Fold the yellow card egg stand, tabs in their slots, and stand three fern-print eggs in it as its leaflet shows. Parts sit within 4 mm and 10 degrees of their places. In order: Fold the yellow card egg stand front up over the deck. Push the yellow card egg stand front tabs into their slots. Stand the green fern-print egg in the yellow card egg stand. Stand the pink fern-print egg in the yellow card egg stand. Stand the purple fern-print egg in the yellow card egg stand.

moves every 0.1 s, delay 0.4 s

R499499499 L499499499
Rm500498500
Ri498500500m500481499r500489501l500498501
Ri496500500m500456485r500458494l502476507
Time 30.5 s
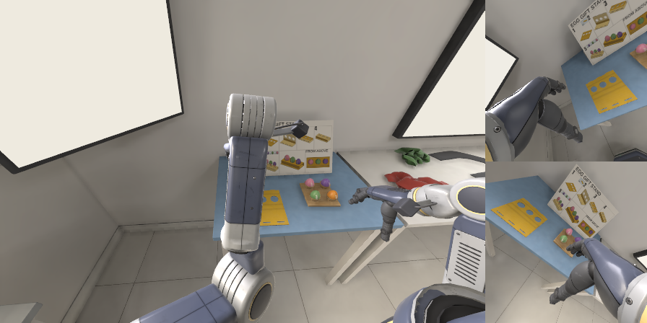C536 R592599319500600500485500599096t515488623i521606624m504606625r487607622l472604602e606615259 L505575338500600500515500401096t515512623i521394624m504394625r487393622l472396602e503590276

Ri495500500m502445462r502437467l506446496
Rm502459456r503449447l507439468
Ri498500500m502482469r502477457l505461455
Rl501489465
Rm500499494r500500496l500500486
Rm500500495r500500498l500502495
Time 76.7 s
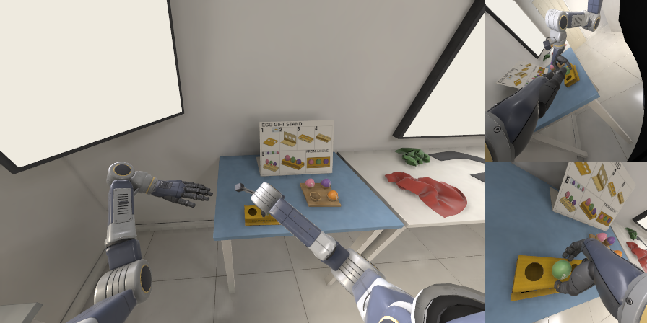C536 R528640358499600505544496590054t515512625i524582626m506581626r490541564l479539557e577620290 L450625347530595503405530489030t556396575i527356597m504347602r483356598l460379588e434616282

R500479499t500497500i500503500m500503500e501489513
R500468499e500484519
R502460500l501500500e499481521
R512461507500497500500
R524468515500495500500
R536481522501493499500
R543493527501491499500
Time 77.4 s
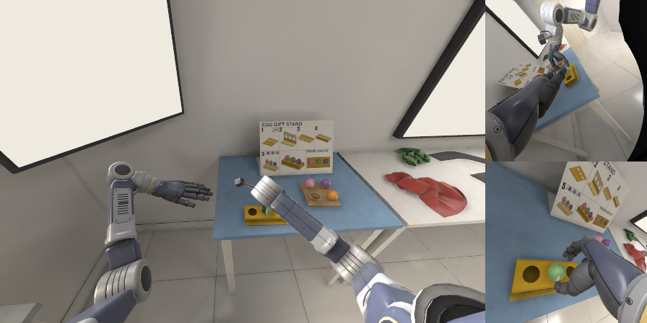C536 R528631358499600505544496589059t515510625i524584626m506584626r490541566l478539560e577616295 L450625347530595503405530489030t556396575i527356597m504347602r483356598l460379588e434616282

R546499529501490499500e526496487
R545499528502490499500e525494488
R545499528502490499500
R545499529502490499500
R545499529503490499500
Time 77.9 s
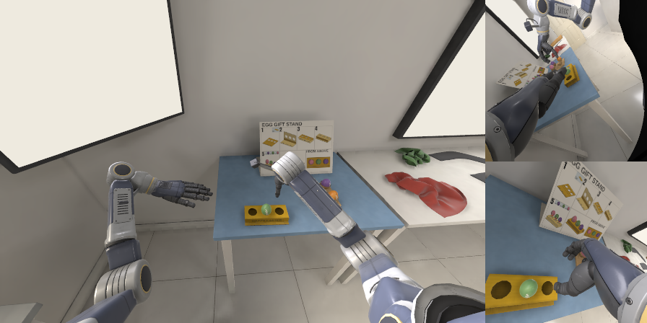C536 R543618368499600505535495594060t515509625i524584626m506584626r490541566l479539559e585610297 L450625347530595503405530489030t556396575i527356597m504347602r483356598l460379588e434617282

R545499528503490499500
R545500528502490499500e512485501
R543502527502490499500e510483504
R533513520502493499500
R520525512502496499500
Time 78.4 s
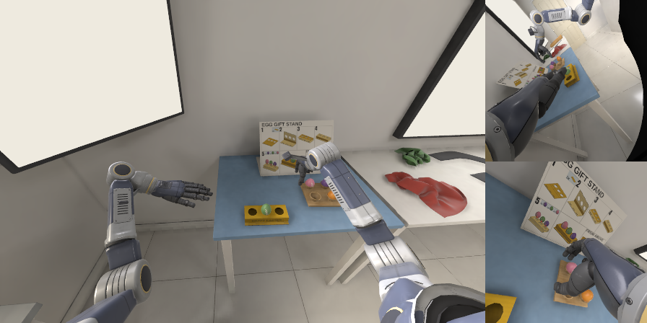C536 R567617384500600508516492598060t515509625i524584626m506584626r490541566l479539559e595606293 L450625346530595503405530489030t556396575i527356597m504347602r483356598l460379588e434616282

R508527505501498500500
R501521501
R498512499
hold
hold
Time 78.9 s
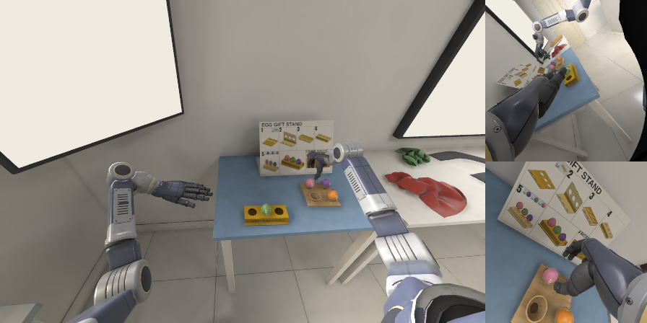C536 R587624397500599510501490599060t515509625i524584626m506584626r490541566l479539559e599602293 L450625346530595503405530489030t556396575i527356597m504347602r483356598l460379588e434617282

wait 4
R499499499
hold
hold
R499506499
R500513499
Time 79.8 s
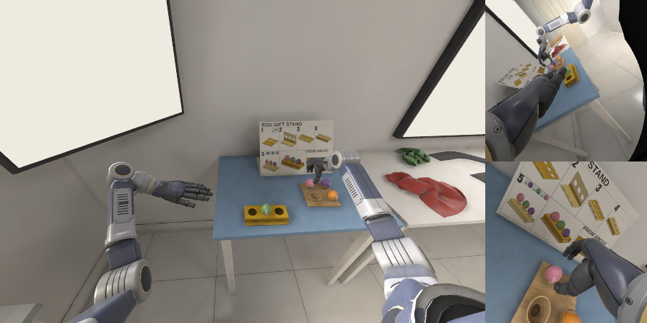C536 R587630397500599511500489599060t515509625i524584626m506584626r490541566l479539559e598604292 L450625346530595503405530489030t556396575i527356597m504347602r483356598l460379588e434617282

R500517499500499499500
R500516499
R499515499
R499512499
R499506499
hold
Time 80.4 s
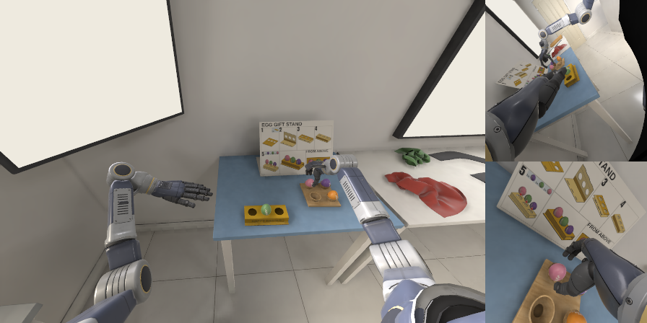C536 R587636397500599510499490599060t515509625i524584626m506584626r490541566l479539559e597606291 L450625346530595503405530489030t556396575i527356597m504347602r483356598l460379588e434617282

R500499498
R500499498t500504500i500497500m500495500
Rt500505500i500496500
Rm500495500
Rt500504500i500496500m500494500
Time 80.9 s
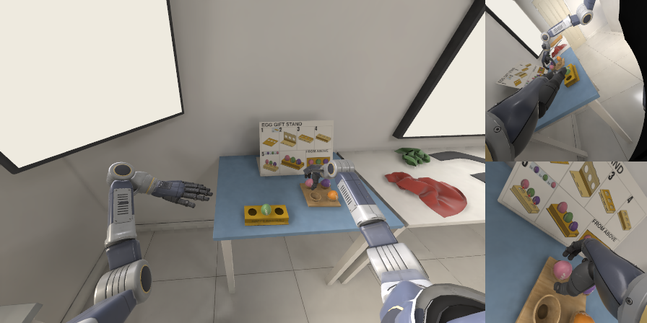C536 R587640397500599510499490599060t515509625i524584626m506584626r490541566l479539559e596608290 L450625346530595503405530489030t556396575i527356597m504347602r483356598l460379588e434617282

Rt500504500i500495500m500494500
Rt500504500i500494500m500494500
Rt500504500i500494500m500494500
Rt500504500i500493500m500499500
Rt500504500i500493500
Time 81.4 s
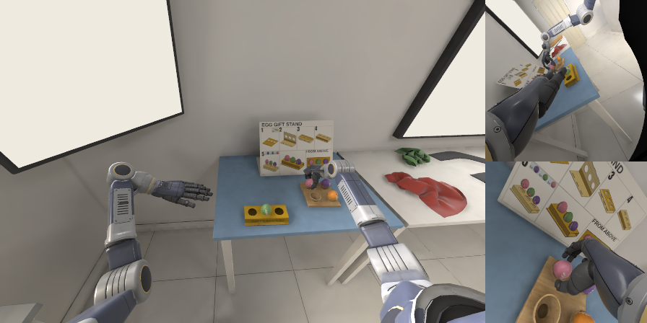C536 R587640397500599510499490599048t515515625i524579626m506577626r490541566l479539559e596608290 L450625346530595503405530489030t556396575i527356597m504347602r483356598l460379588e434617282

Rt500505500i500493500
Rt499505499i500498499
Rt500501499i499496499m500498499
Rt500505499i499494499m500496499r500500499
Rt501509498i499491498m500494498r500500497l500500497
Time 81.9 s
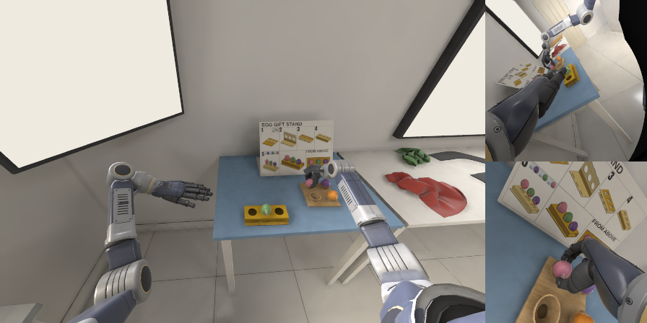C536 R587640397500599511499489599036t516521625i524571626m506573626r490541566l479539559e596608290 L450625346530595503405530489030t556396575i527356597m504347602r483356598l460379588e434617282

Rt501508499i499492499m500496499
R500493499t501509498i499492498m500496499r500500497
R500486499t501508499i499493499r500500497l501501498
R499478499l501501498e506490505
R499473499i499494499m500498500r500500497l501501498
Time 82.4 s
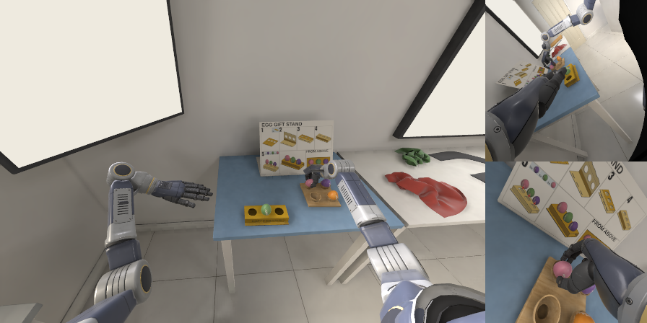C536 R587640397500599511499489599033t515522624i524569626m506572625r490541564l479539558e596608290 L450625346530595503405530489030t556396575i527356597m504347602r483356598l460379588e434617282

R499468499l500500498
R499467499t502509498r500501497l500500498
R499473499
R499481499r500501498l500501498
R499490499
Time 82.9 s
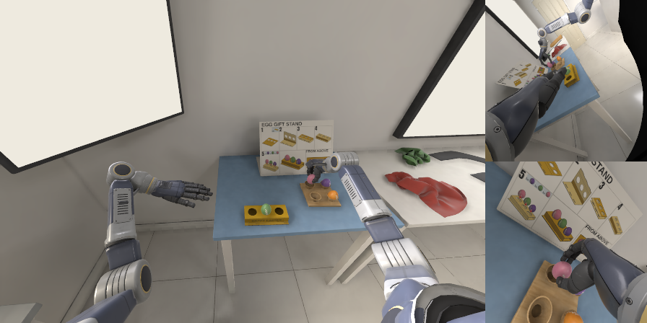C536 R587630397501599510499490599033t515521624i524568626m506571625r490541560l479540554e598605291 L450625346530595503405530489030t556396575i527356597m504347602r483356598l460379588e434616282

R500496499
R500498499r499501499
hold
hold
R491499494500501500500
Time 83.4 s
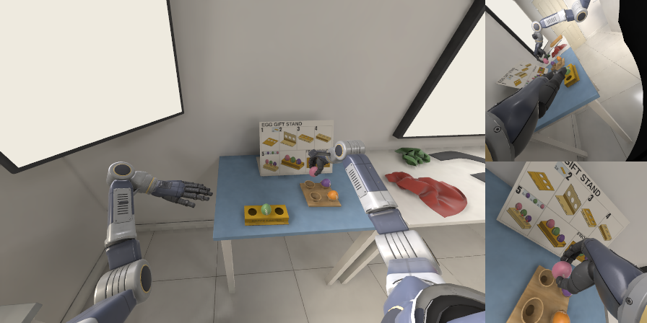C536 R587620397500599510499490599033t515522624i524569626m506571626r490542557l479541552e599600294 L450625346530595503405530489030t556396575i527356597m504347602r483356598l460379588e434616282

R481498489500502500500
R471498483500503500500e497508496
R463498479499503500500e496508497
R458498477499503500500e493509499
R455498476499503500500t501511498i499493498m500497499r500501499
R455498475499504500500t501512498m500496499
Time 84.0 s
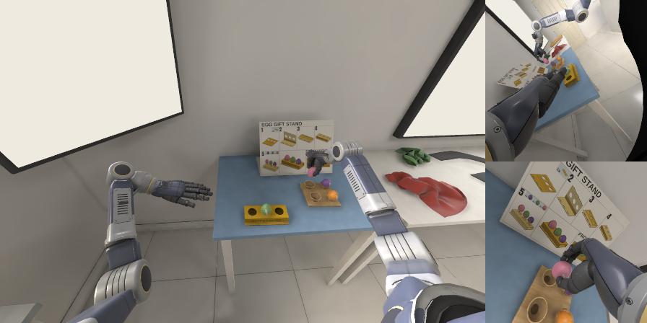C536 R584620395500599510501490599033t515522624i524569626m506571626r490542557l478541552e599602293 L450625346530595503405530489030t556396575i527356597m504347602r483356598l460379588e434616282

R455498475499504500500i499492498
R455498475499504500500e486504508
R454498475498504501500e485501511
R455498475498504500500e482501513
R455498475499503500500e480501514
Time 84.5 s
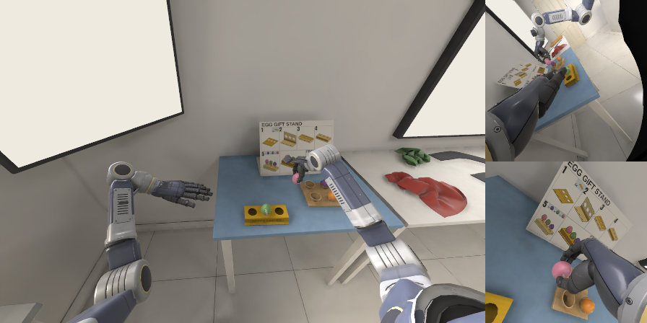C536 R561619383501600510507490599033t515522624i524569626m506571625r490543556l478541551e595607292 L450625346530595503405530489030t556396575i527356597m504347602r483356598l460379588e434616282

R455498476499503500500e478499515
R455498475499504500500e475498516
R455499475499504500500e472497516
R458502477499503500500e472498514
R470512483499502500500
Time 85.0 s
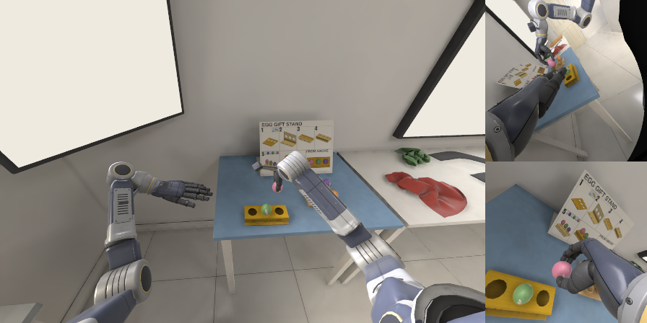C536 R537618370501600508515492599033t515522624i525569626m506571625r490543556l478541551e586609297 L450625346530595503405530489030t556396575i527356597m504347602r483356598l460379588e434616282

R483523490499502500500
R493524495t502510498i498493498l500501499
R499518498t502509499i498494499m500498499
R501510499
Rt501509499
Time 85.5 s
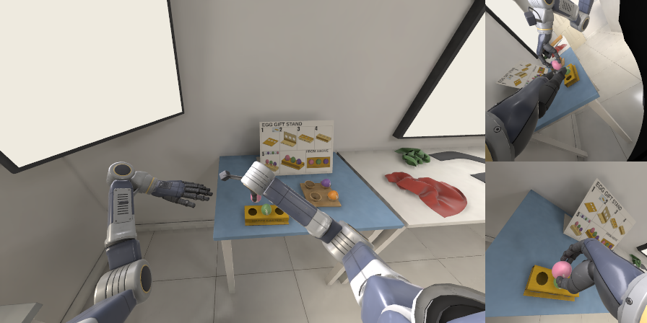C536 R515621358502600506521493598033t515522624i525569626m506571625r490543556l478541551e573609304 L450625346530595503405530489030t556396575i527356597m504347602r483356598l460379588e434617282

R501500499l500499501
hold
hold
hold
hold
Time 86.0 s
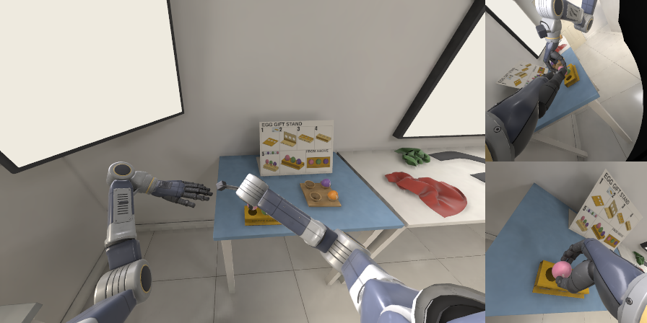C536 R513629357502600506522494597033t516522625i524569626m506571625r490543556l478542551e572613300 L450625346530595503405530489030t556396575i527356597m504347602r483356598l460379588e434616282

hold
Rt500509498l501500500
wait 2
R501507499
R501514499
R500516499
R500515499e503504495
R500512499
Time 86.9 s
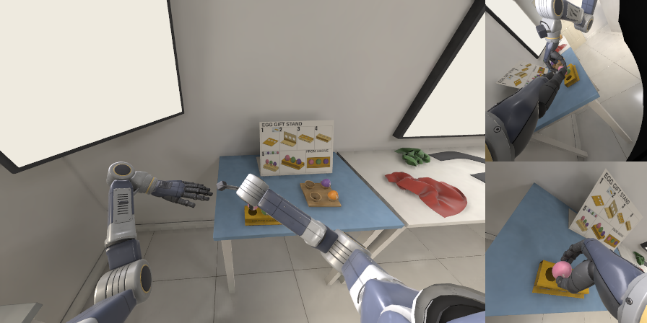C536 R513629357502600506522494597033t516522624i524569626m506571625r490543556l478541551e572613300 L450625346530595503405530489030t556396575i527356597m504347602r483356598l460379588e434616282

R501510499
R500507499
R500505499
hold
Rt500506499i500495499m500498500
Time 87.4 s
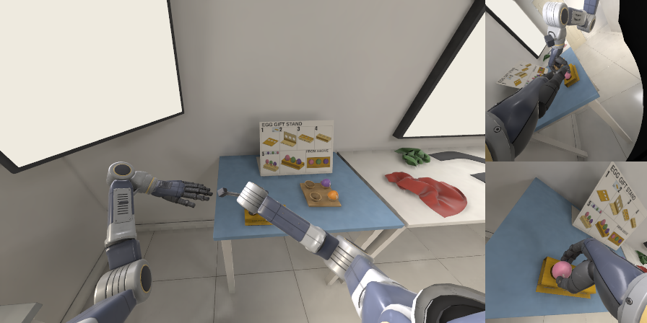C536 R513637357502600506522494597033t515522624i524569626m506571625r490543556l478541551e573616297 L450625346530595503405530489030t556396575i527356597m504347602r483356598l460379588e434616282

Rt500502500i500498500m500499500
Rt500499500i500501500m500501500
Rt500498500i499502500m500502500
Rt500497500i499503500m500504500
Rt500496500i500504500m500505500
R501500499t500492500i500513499m500508500r500498503l500499502
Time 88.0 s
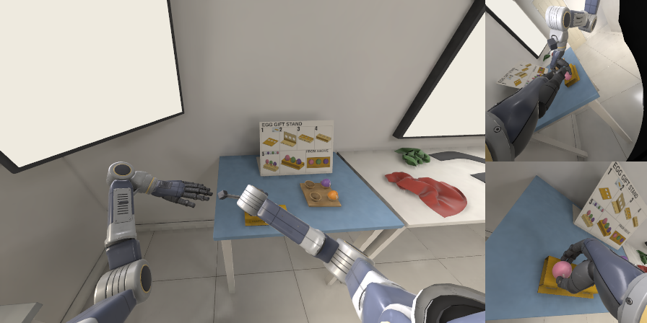C536 R513639357502600506522494597035t515521625i524570626m506572625r490543556l478541551e573617296 L450625347530595503405530489030t556396575i527356597m504347602r483356598l460379588e434616283

Ri500510499m500506500r500499503l501498505
Rt500496500i500506499r500498507l500499504
Rr500500504
Ri500499500r500500502l500500502
Rr500500502
hold
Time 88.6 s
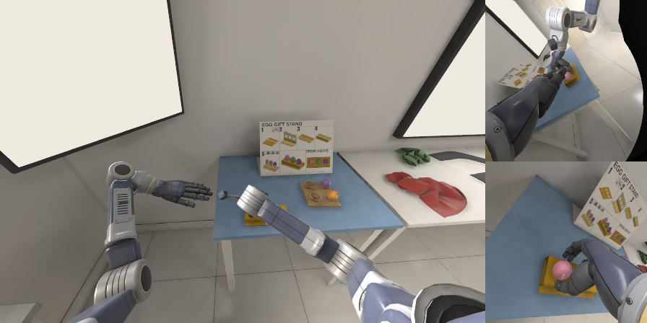C536 R513640357502600506522494597054t515513625i523582626m506581625r490542559l478540554e573618296 L450625347530595503405530489030t556396575i527356597m504347602r483356598l460379588e434616282

Rr500500502l501500502
Rr500500502
R500498499t500499500i500501500m500501500
R500490499r500499501l500500501
R500479499t500497500i500503500m500503500r500499501
R500469499l500499501
R502462500e498482518
R512461504500498499500e505481515
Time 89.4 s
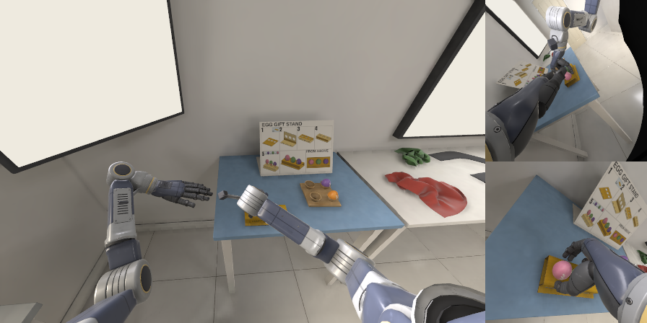C536 R513640357502600506522494597054t515512624i523582625m506582625r490541565l479540559e573618296 L450625347530595503405530489030t556396575i527356597m504347602r483356598l460379588e434616282

R523465509501495498500e514484509
R536479514501492497500e525491497
R545493517501491497500e532498486
R548499519501490497500e532501481
R548500519501490496500e529500481
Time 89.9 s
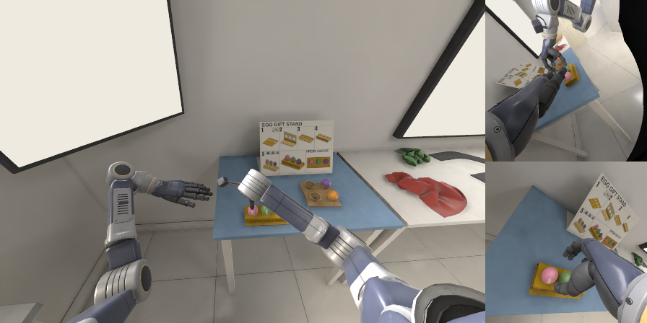C536 R515623358502600506521494598060t515509624i523584625m506584625r490540566l478539560e573611303 L450625347530595503405530489030t556396575i527356597m504347602r483356598l460379588e434616282

R548499519502490496500e527499482
R548499519502490496500e524498483
R548499519502490496500e521496484
R548499519502490496500e519494486
R548499519501490497500
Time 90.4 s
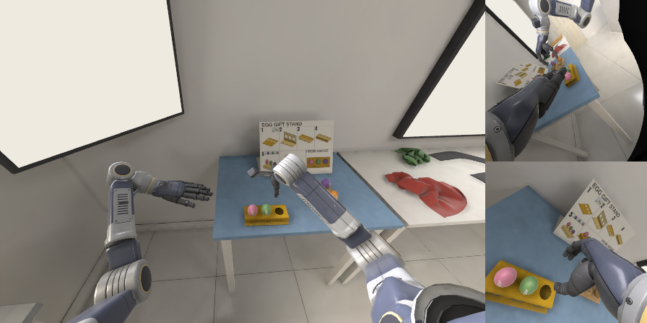C536 R538618368507599508503492600060t515509624i523584625m506584625r490540566l478539560e588608296 L450625346530595503405530489030t556396575i527356597m504347602r483356598l460379588e434617282

R548499519501490497500
R547499518502489496500
R547499518502489496500
R547499518502490496500e511485501
R548499519502490496500
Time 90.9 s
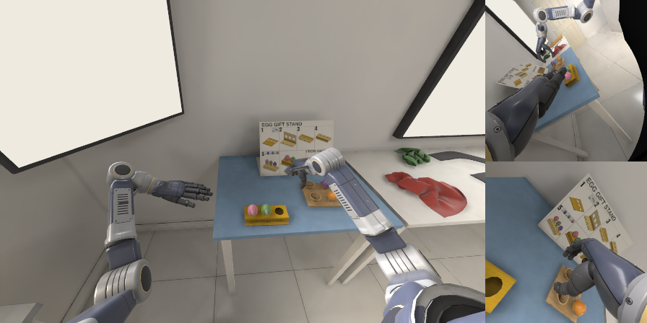C536 R565618379512598512483490598060t515509624i523584625m506584625r490540566l478539560e600606288 L450625347530595503405530489030t556396575i527356597m504347602r483356598l460379588e434617282

R547500519502490496500
R544502517502490496500
R532513512501493497500
R519525507501496498500
R508526502501498498500
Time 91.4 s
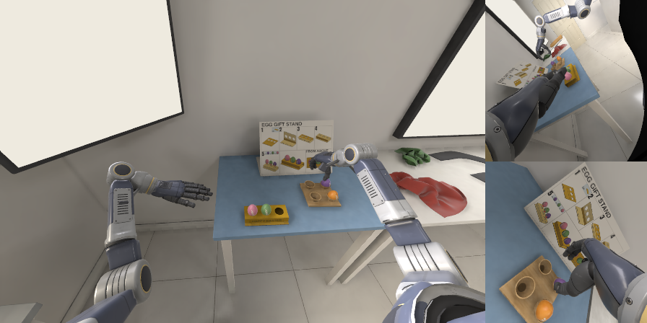C536 R592618391516597518464489593060t515509624i523584625m506584625r490540566l478539560e606599287 L450625347530595503405530489030t556396575i527356597m504347602r483356598l460379588e434617282

R501519499
R499510499
R499503499
hold
hold
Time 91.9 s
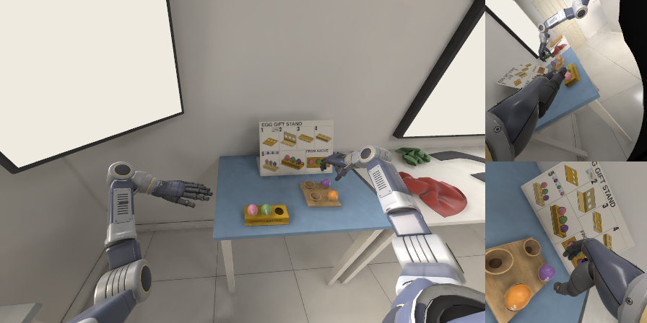C536 R607627397518596521453490588060t515509624i523584625m506584625r490540566l478539560e605597290 L450625346530595503405530489030t556396575i527356597m504347602r483356598l460379588e434616282

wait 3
R498499498
hold
hold
R499498499
hold
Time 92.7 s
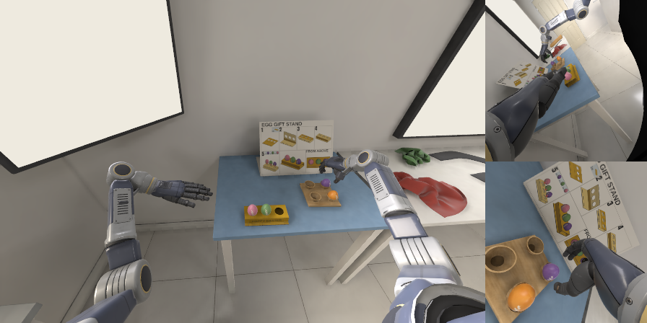C536 R607630397518596521453490588060t515509624i523584625m506584625r490540566l478539560e604599290 L450625346530595503405530489030t556396575i527356597m504347602r483356598l460379588e434616282

R499500499
R500506499500499500500
R501512499500498500500
R500515499
R499516499e498503499
R499515499
R500512498
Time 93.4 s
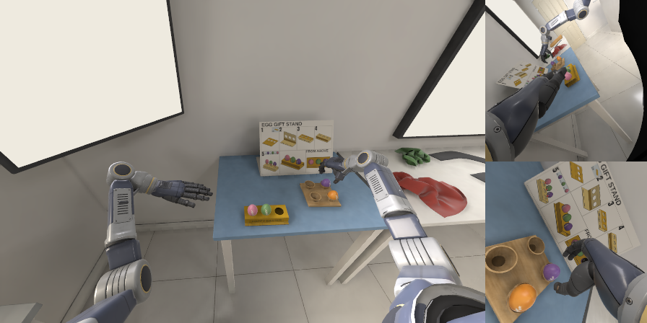C536 R607631397518596521452490587060t515509624i523584625m506584625r490540566l478539560e604599289 L450625346530595503405530489030t556396575i527356597m504347602r483356598l460379588e434616282

R499507498
hold
hold
Rt500504500i500496500m500496500
Rt500505500i500495500m500495500
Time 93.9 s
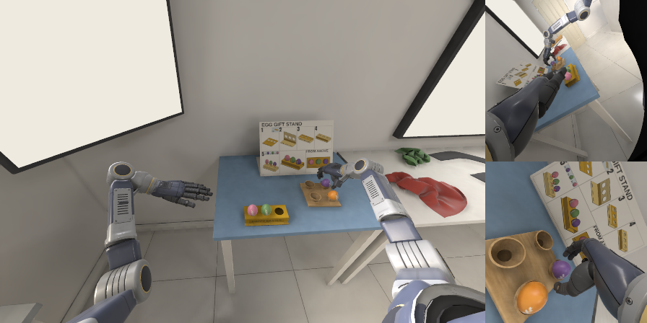C536 R607640397518596521451490587060t515509624i523584625m506584625r490540566l478539560e603602289 L450625346530595503405530489030t556396575i527356597m504347602r483356598l460379588e434617282

Rt500505500i500495500m500495500
Rt500504500i500495500m500495500
Rt500504500i500495500m500495500
Rt500504500i500495500m500495500
Rt500504500i500495500m500495500
Rt500504500i500495500m500495500
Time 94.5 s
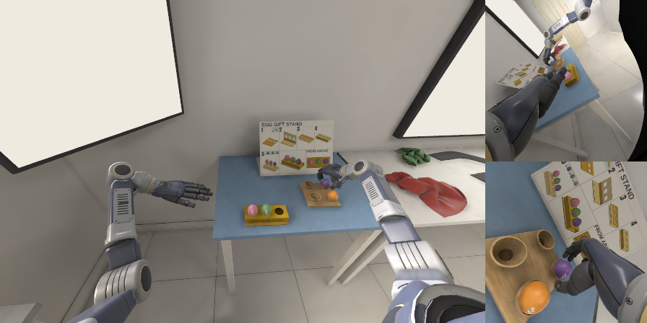C536 R607640397518596521451490587051t515514625i523580625m506580625r490540566l478539560e603602289 L450625346530595503405530489030t556396575i527356597m504347602r483356598l460379588e434617282

Rt500504500i500495500m500499500
Rt500504500i500499500
Rt500505500i500501500
Rt500502499i500498499m500497499
Rt500505499i500494499m500495499r500500498l501501498
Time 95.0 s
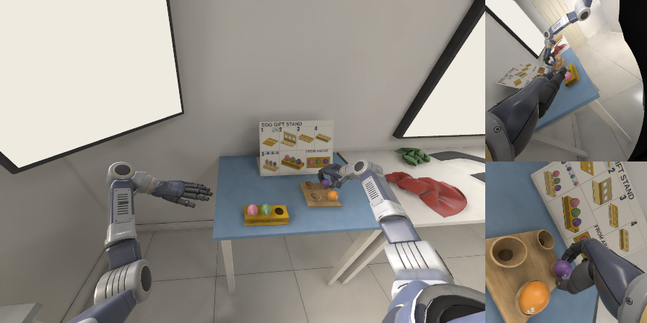C536 R607640397518596522451490587038t515519625i523573625m506573626r490540566l478539560e603602289 L450625346530595503405530489030t556396575i527356597m504347602r483356598l460379588e434617282

Rt500508498i499492499m500493498r500500497
R499498499t500509498l501501497
R500493499t501510498r500500497
R500486499r500500497l500500498
R499477499r500500497l500500498
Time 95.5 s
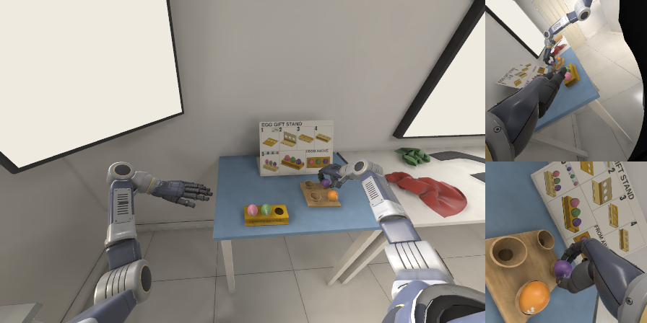C536 R607640397518596522451490587035t515522624i524572625m506572625r490540566l479539559e603602289 L450625346530595503405530489030t556396575i527356597m504347602r483356598l460379588e434617282

R499472498t501511498i500494499m500495499r500500497l500500498
R499469499l500501498
R499468499r500501497l500501498
R498474499l500501498
R499481499
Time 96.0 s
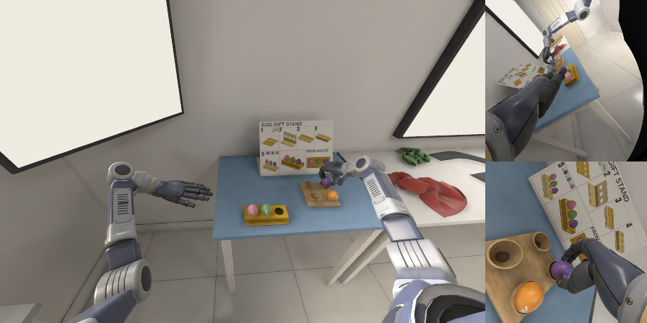C536 R607635397518596521451490587033t515522624i523570626m506571625r490540561l479540555e603600289 L450625346530595503405530489030t556396575i527356597m504347602r483356598l460379588e433617282

R499489499r500501498l500501498
hold
hold
Rr499502499
hold
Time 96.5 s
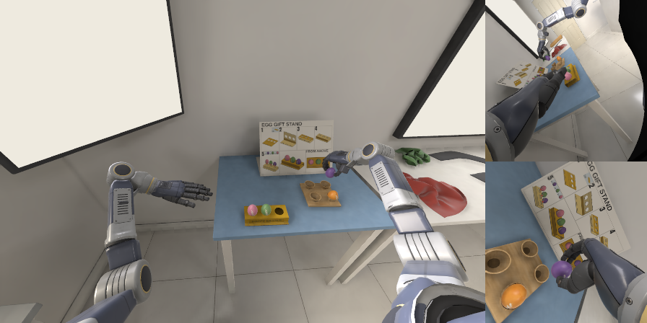C536 R607621397518596521451490587033t515522624i524570626m506571625r490541558l478541552e606595291 L450625346530595503405530489030t556396575i527356597m504347602r483356598l460379588e434617282

hold
R490498493500503500500e503502495
R480498487500506500500
R470498482500509500500
R462497478500512500500
R457497475500513499500
R455498473499514499500
